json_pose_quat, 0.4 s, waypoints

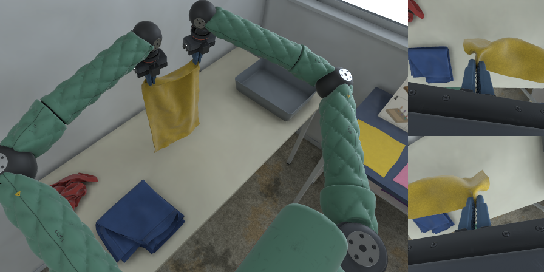R 879 -191 528, 19 5 -98, 15 -99 -2, 4. L 845 6 528, 19 4 -98, 16 -99 -1, 4. Base. Camera 82 152 1219, 53 -25 -81, -43 -90 -1
{"right": {"position": [0.879, -0.191, 0.528], "rotation": [0.015, -0.992, -0.076, -0.096], "gripper": 0.004}, "left": {"position": [0.845, 0.006, 0.528], "rotation": [0.013, -0.992, -0.079, -0.097], "gripper": 0.004}, "base": [0.000, 0.000, 0.000]}

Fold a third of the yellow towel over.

{"right": {"position": [0.849, -0.236, 0.564], "rotation": [0.020, -0.983, -0.141, -0.119], "gripper": 0.000}, "left": {"position": [0.793, -0.043, 0.565], "rotation": [0.020, -0.983, -0.142, -0.117], "gripper": 0.000}}
